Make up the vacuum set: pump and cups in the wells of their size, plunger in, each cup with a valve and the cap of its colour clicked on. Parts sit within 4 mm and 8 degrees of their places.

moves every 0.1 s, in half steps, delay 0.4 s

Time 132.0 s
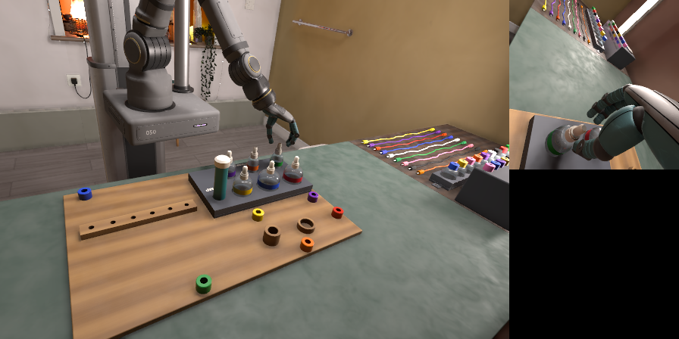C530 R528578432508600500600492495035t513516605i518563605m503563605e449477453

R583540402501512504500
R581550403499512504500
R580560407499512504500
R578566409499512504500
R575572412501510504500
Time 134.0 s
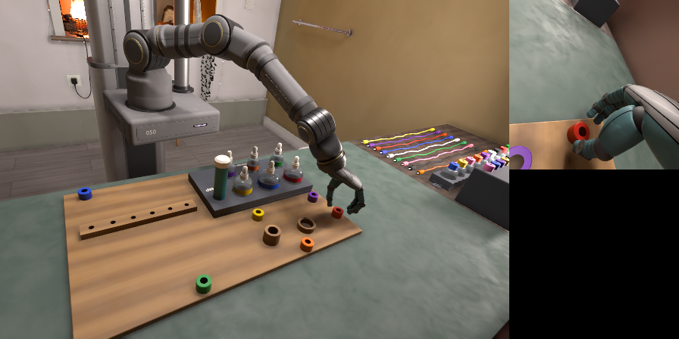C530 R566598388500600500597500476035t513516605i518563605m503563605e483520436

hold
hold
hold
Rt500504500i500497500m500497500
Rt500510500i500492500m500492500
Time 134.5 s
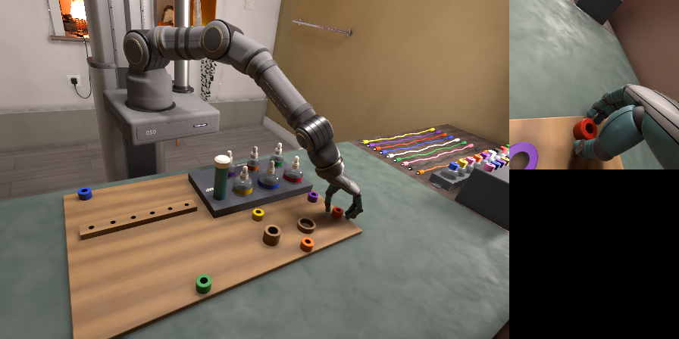C530 R566601388500600500597500476035t513516605i518563605m503563605e483522435

Rt500512500i500488500m500488500
Rt500504500i499498500m500499500
Rt501509497i499495498m500499499
Rt502517494i499491496m500498498
R498496499t502520493i500487496m500494498
R493478504t502518494
R484456512500498500500i499485496m500494498
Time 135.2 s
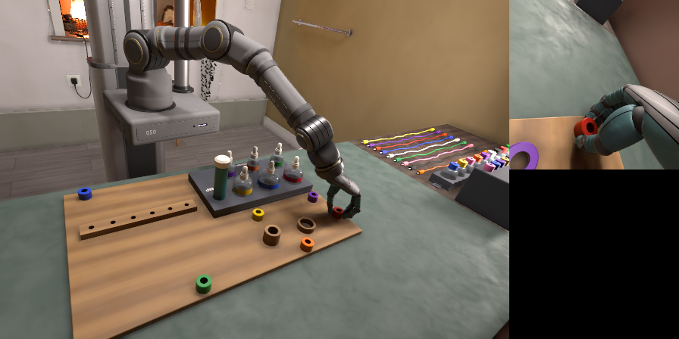C530 R566601388500600500597500476021t512522605i518556606m503555606e483522435

R468434529e482416528
R452420548500496500500
R439414561500494500500
R430414571499494502500
R423418575499492502500
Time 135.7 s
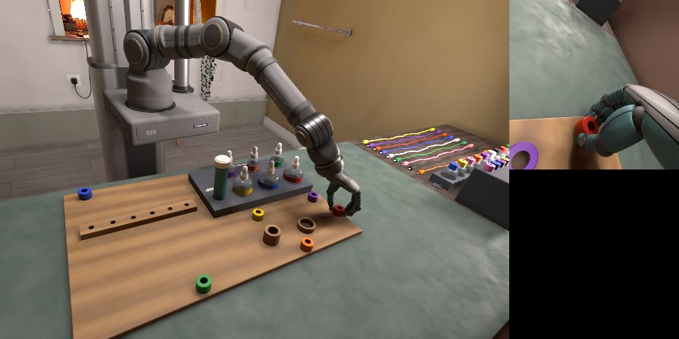C530 R565599389500600500597500476019t513525604i518557605m503556605e483520436

R419424580501492502500
R417436582501492502500
R419450580502492501500
R433478565
R451504547
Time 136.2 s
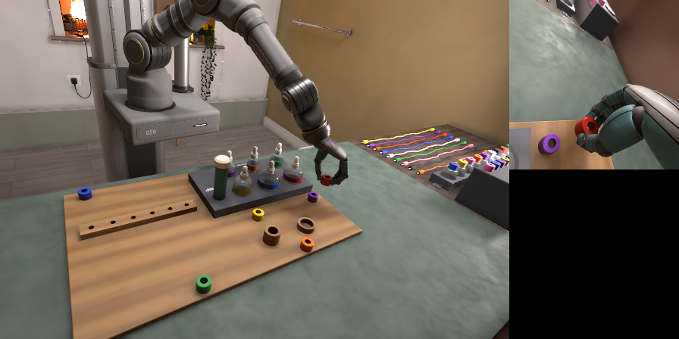C530 R555584400501600499598499479019t513525604i517557605m503556605e474497444

R471516525
R485512511499498502500
hold
hold
hold
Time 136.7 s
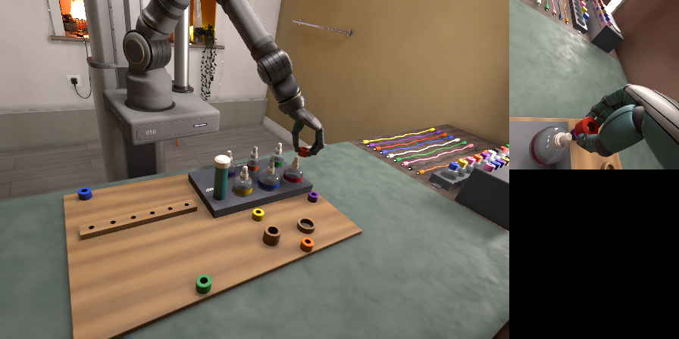C530 R541575414501600500599499483019t513525604i517557605m503556605e460483450

R500502500
R500506500
R498510499
R498512499
R498514499
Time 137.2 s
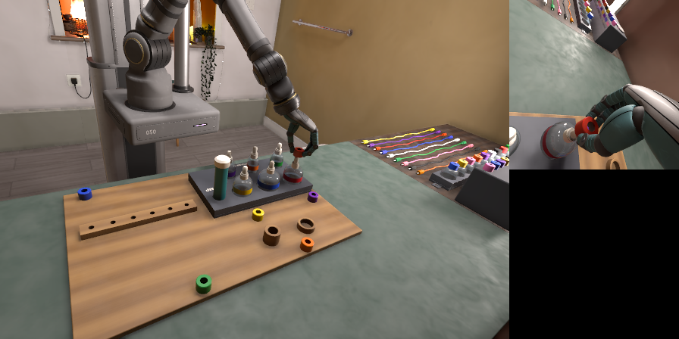C530 R539577415500600499599500484019t513525604i517557605m503556605e460483450

R498514499
R498514499t501518494
R498514499
R498516499
R499516498
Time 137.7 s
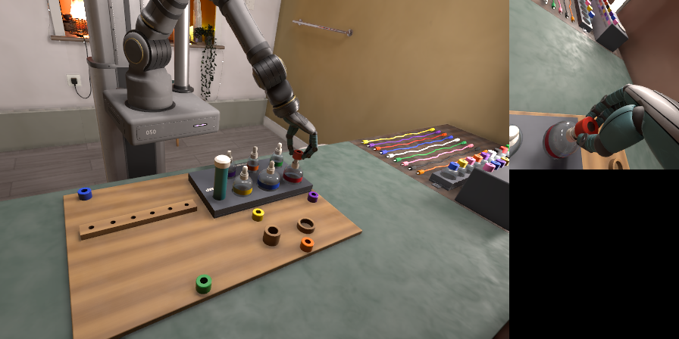C530 R539579416500600499599500484019t513525604i517557605m503556605e460484449

R500516500
R500514500
R499514498
R499514498
R498516499
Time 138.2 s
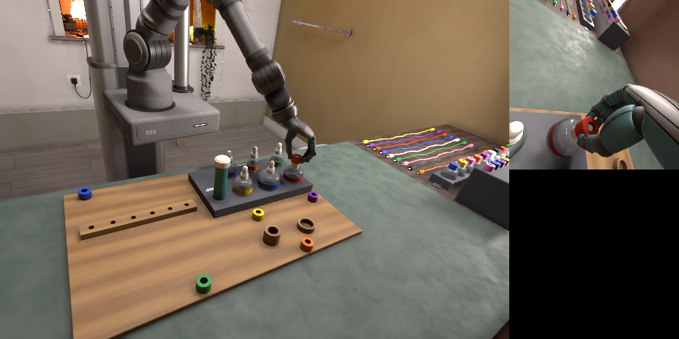C530 R539582416500600499599500484019t512525604i517557605m503556605e461485448

R498514499
hold
hold
hold
hold
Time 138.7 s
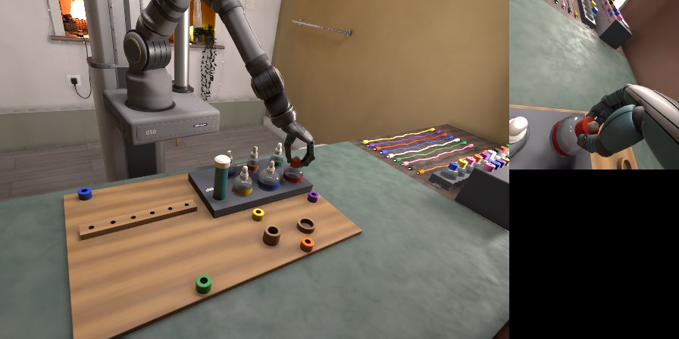C530 R539585416500600499599500484019t512525604i517557605m503556605e462486446

Rt501511497i500492498m500497499
R501502498502498501500t500502500i500499500m500499500
Rt500499500i500501500m500501500
Rt500499500i500502500m500502500
R498502499500498500500t500499500i500502500m500503500
R499498498t500498500i500503500m500503500e503500505
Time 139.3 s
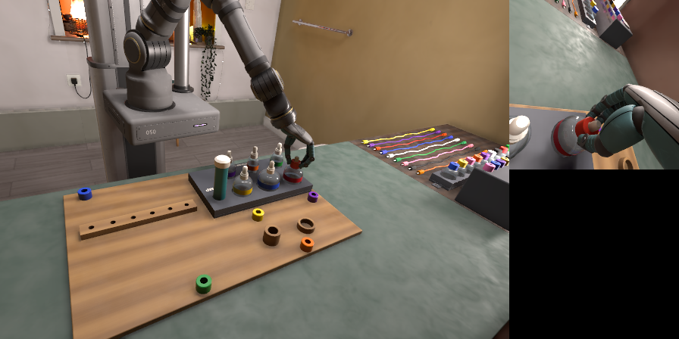C530 R539586416500600499599500484019t512524604i517557605m503556605e462486445

R501482498500496500500
R502466499t500497500i500501500m500501500
R502468501t501497500
R501478498i500499500
Rm501501500
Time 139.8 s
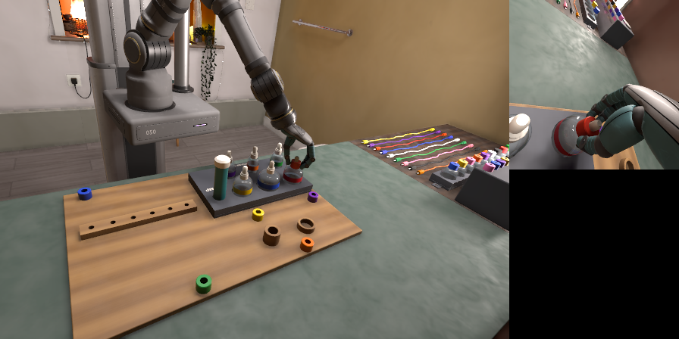C530 R539586416500600500599500485025t511522604i518560605m503559605e462486445

hold
hold
hold
R498498499t500503500i500497500m500498500
R498496499t500509500i500491500m500492500
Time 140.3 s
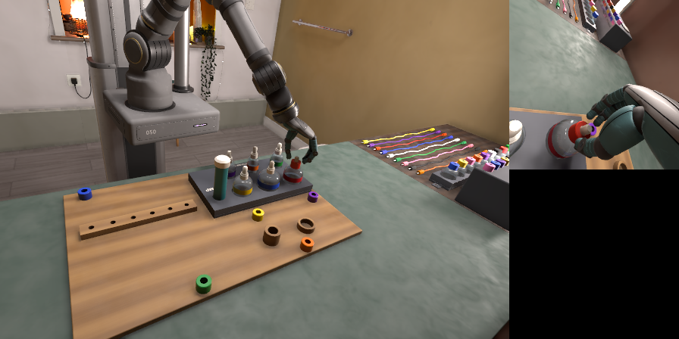C530 R539582416500600500599500487029t512519604i518560605m503560605e461485448

Rt500511500i500489500m500489500
Rt500505500i500494500m500490500
R500500500t500504500i500495500m500496500
R501504498i500497499m500501500
R501510498t501506498i500495498m500500499
R499516498t500501500i500499500m500500501
R498520499t501504499i500497500m500498500
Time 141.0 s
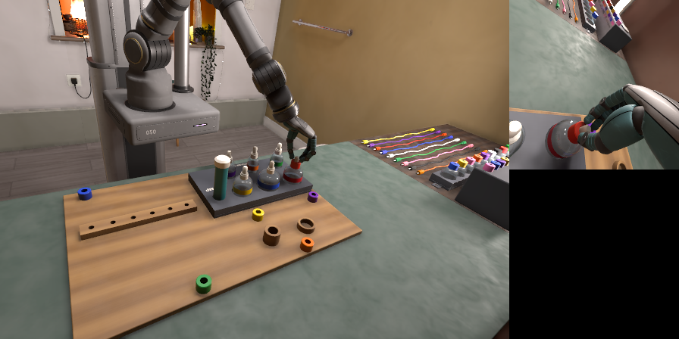C530 R539581416500600500599500487011t512527605i518551606m504551605e461485448

R498524499t501507498i500495499m500498500
R498530499t501511497i500494498m500497499
R498536499
Ri499494498m500498499
R496532499
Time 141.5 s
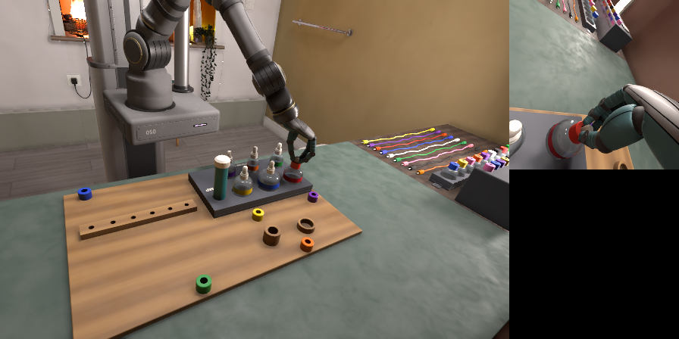C530 R539582416500600500599500487008t512528604i518548605m504550605e462485447

R496518499
R496504499
R496500499
hold
hold
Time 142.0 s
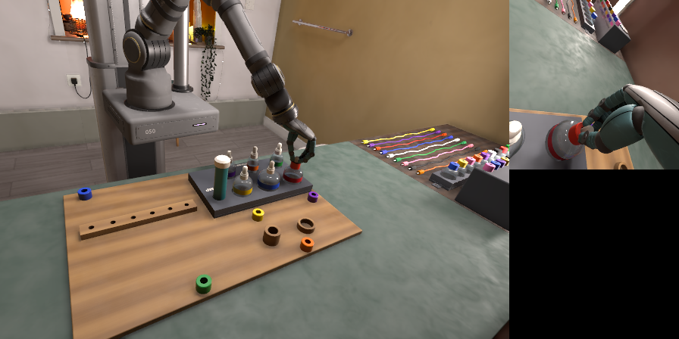C530 R539583416502600500599498486006t512528605i517546604m504547604e462486446

Rt502509497i500495498
Rt502508498i500496499
Rt502507498
Rt501505498i500497499
Rt500502499i500499499m500499500
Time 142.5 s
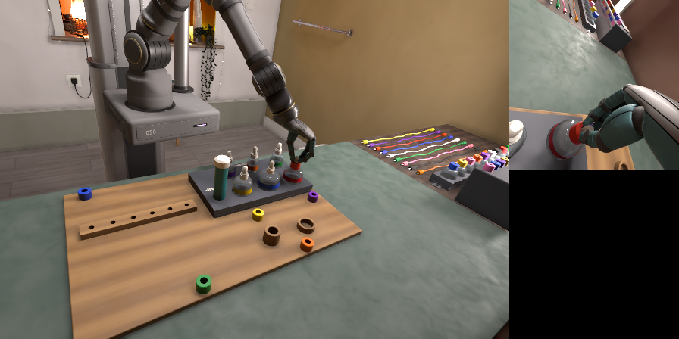C530 R539583416500600500599500487005t512529604i517546605m504547604e461485447

R499502498500498500500t500499500i500501500m500501500
Rt500499500i500502500m500502500
R499498498t500498500i500503500m500503500
R499480498t500498500i500503500m500503500
R503460495t500495500i500508500m500506500
R520454478500498500500t501490500i500513501m500512501
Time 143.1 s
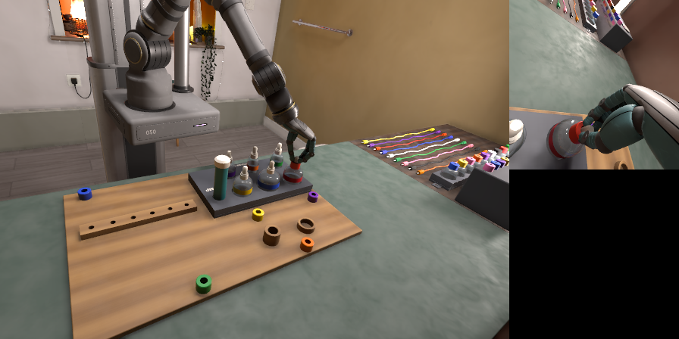C530 R539583416500600500599500487007t512528604i518547605m504548604e461485447

R539470461500496500500t501490500i500513501m500511501
R554510444500494500500m500509501
R561550439500492500500
R554582444
R545598454
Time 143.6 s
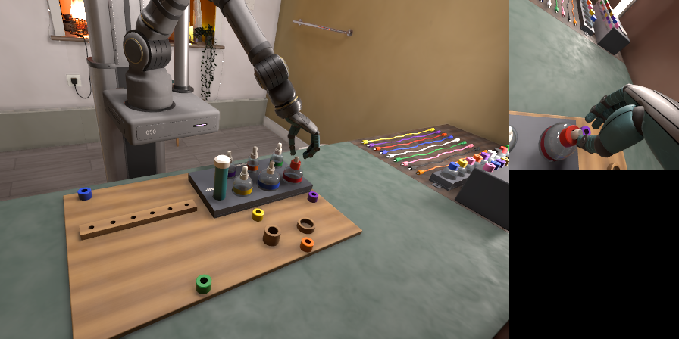C530 R541577414500600500599500488023t512521605i518557605m504557605e461484448

R529594468501498498500e542572459
R518580480
R509552490
hold
hold
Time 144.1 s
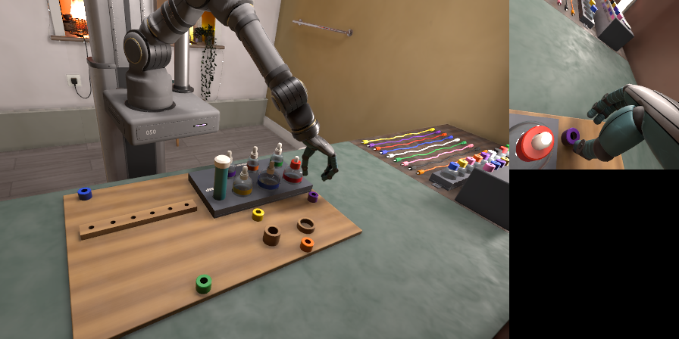C530 R551589404499600500600501492035t512516604i518563606m504563605e471496441

hold
R498500499
hold
R498500499
R498508499
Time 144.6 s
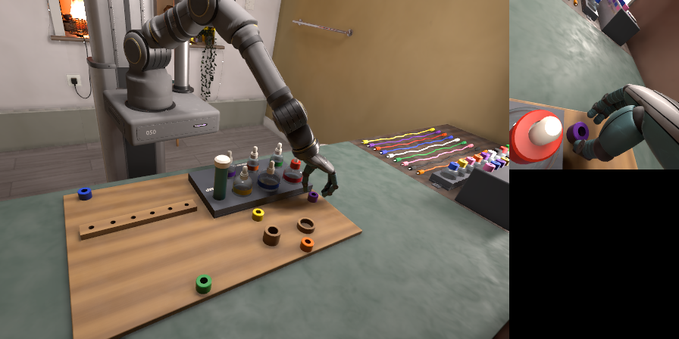C530 R553597402500600500600500492035t512516604i518563606m504563605e475503437

R498518499
R498522499
R498522499
hold
R499508498
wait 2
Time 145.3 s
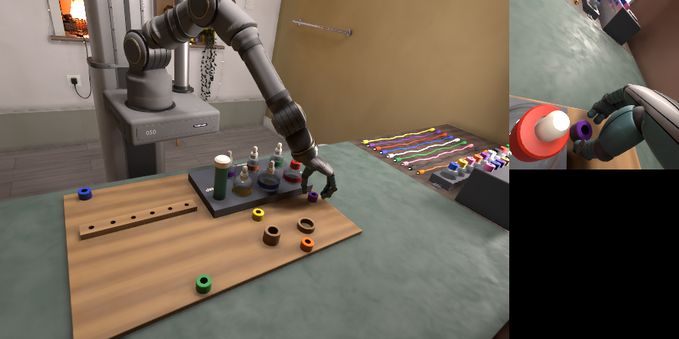C530 R553599402500600500600500492035t512516604i518563606m504563605e475504436

hold
hold
Rt500507500i500494500m500495500
Rt500512500i500488500m500489500
Ri500488500m500488500
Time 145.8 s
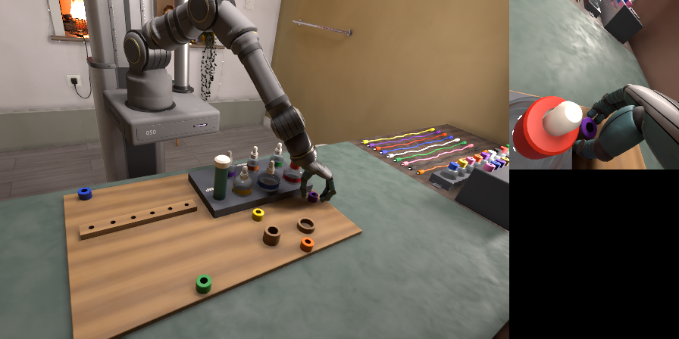C530 R553601402500600500600500492035t512516604i518563606m504563605e475506435

Rt501505499i500496499m500499500
Rt502510497i500494497m500501499
Rt502518494i499491496m500500498
R498486499i499489496m500497498
R496464501t502517494i499486496m500495498
R487434503t502516495
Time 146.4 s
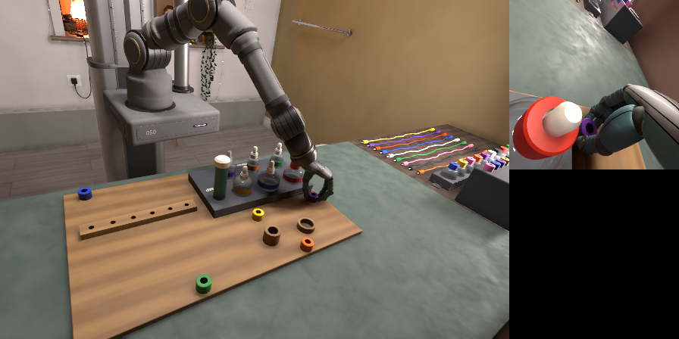C530 R553601402500600500600500492021t512522605i518556606m504555606e475506435

R472408503500502500500
R449396507500506500500
R425396511500508500500
R403408514500510500500t502518494i499485496m500495499
R388424518500512500500
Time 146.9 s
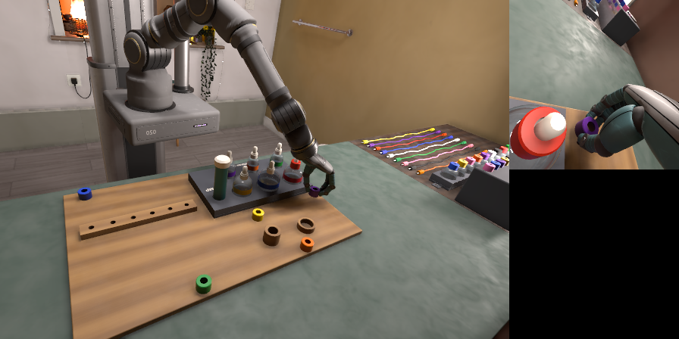C530 R552596402500600500600500492019t512525604i518557605m503556604e474503436

R375442519499512502500
R368458521501514502500i500485495
R364472522501514502500
R362484522502514501500
R362496522502514501500
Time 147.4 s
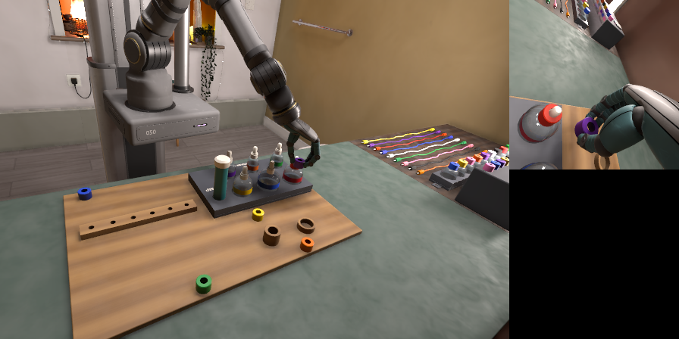C530 R536577405501600499599499486019t512525604i517557606m503555605e461486444

R364506522500514500500
R380518518499512502500
R405526515499510502500
R436528508
R464520505501504502500
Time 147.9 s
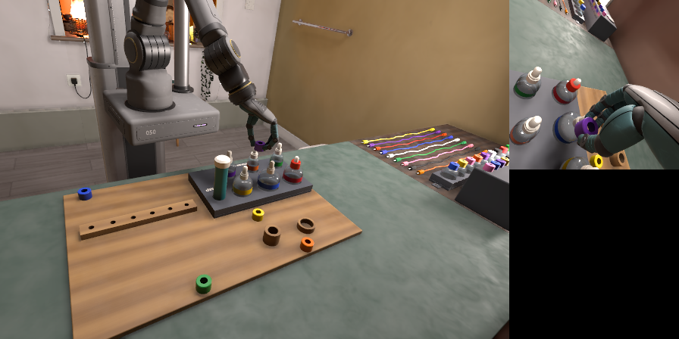C530 R510573409501600500597499477018t512525604i519556605m503555605e442476453

hold
Rt504519494m501495498
hold
hold
R501502498
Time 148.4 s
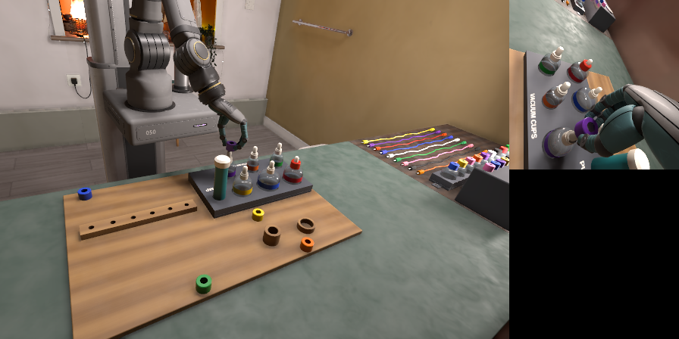C530 R495577411500600500596500472018t512525604i519556605m503555605e434473458

R501506498
R501510498
R499512498
R499514498
R499516498
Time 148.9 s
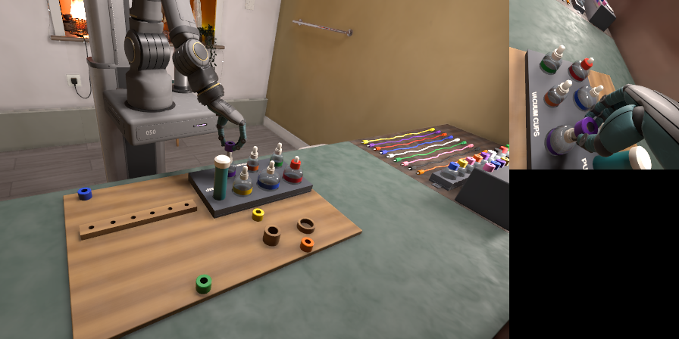C530 R494577412500600500596500471019t513524604i519556605m504555605e434473458

R501516498
R501516498
R501516498
R501516498
R501514498
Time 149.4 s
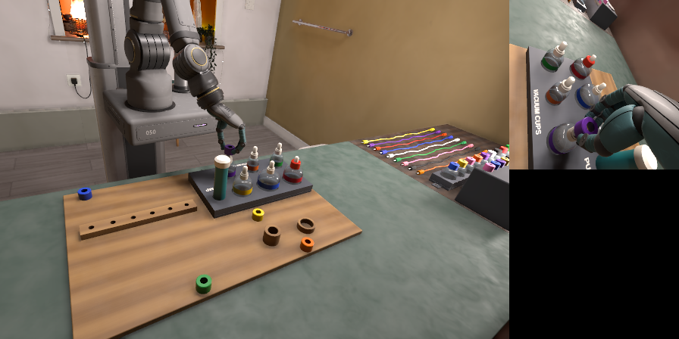C530 R494580411500600500596500471019t513524604i519556605m504555605e436474456

R498516499
R498516499
R498516499
R501514498
R501512498
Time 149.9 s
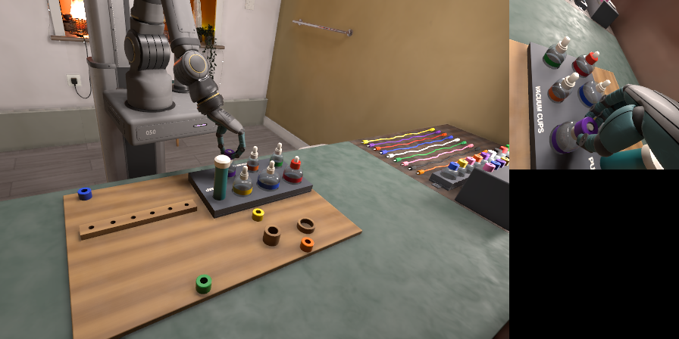C530 R494583411500600500596500471019t513524604i519556605m504555605e438474454

R501508498
hold
hold
hold
hold
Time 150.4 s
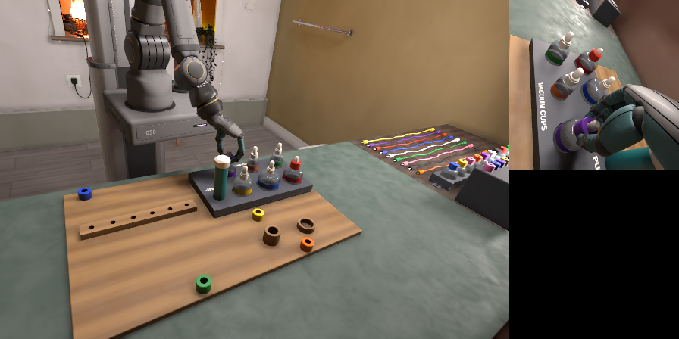C530 R494586411500600500596500471019t513524604i519556605m504555604e440475452

R501500498
hold
hold
hold
hold
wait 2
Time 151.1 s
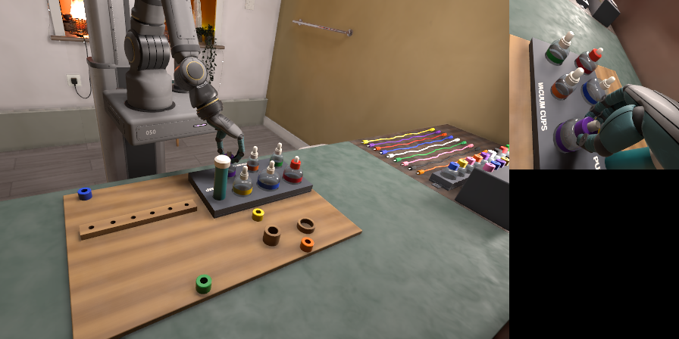C530 R494586411500600500596500471019t513524604i519556605m504555604e440475451

hold
Rt503515496i498489497m500497499
R498502499500498500500t501505499i499496499m500499500
Rt500499500i500501500m500501500
Rt500499500i501501500
R500502500500498500500t500498500i501501500m500502500
R500500500t500498500i500502500m500503500
R502484499500496500500t500497500i500503500m500504500
R502470499m500502500
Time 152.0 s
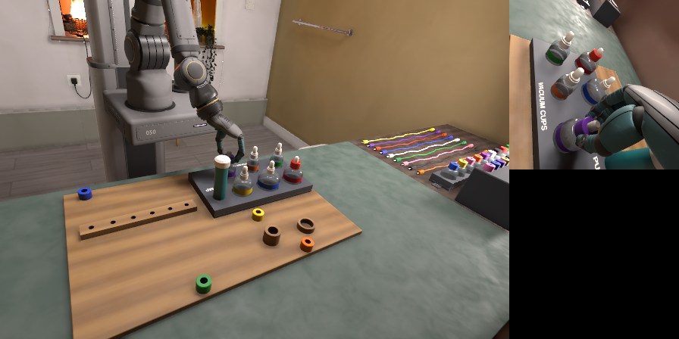C530 R494586411500600500596500472021t513523605i518557606m504556605e440475451

R501470498i500501500
R501480498t500498500i499500500
Rt500499500m500501501
hold
hold
